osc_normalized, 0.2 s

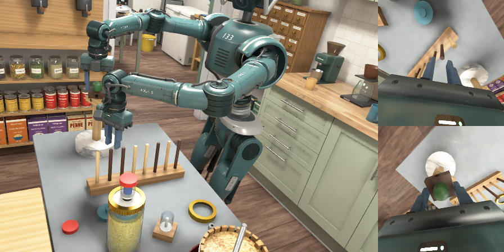R 581 13 1063, -1 0 -100, -98 22 1, 61. L 542 264 979, 0 0 -100, 66 -76 -1, 27. Base. Camera 637 1122 1518, -33 -82 -46, -94 29 16

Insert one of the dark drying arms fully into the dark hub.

[0.000, 0.000, 0.000, 0.000, 0.000, 0.000, 0.10, 0.000, 0.000, 0.000, 0.000, 0.000, 0.000, 0.50, 0.000, 0.000, 0.000]
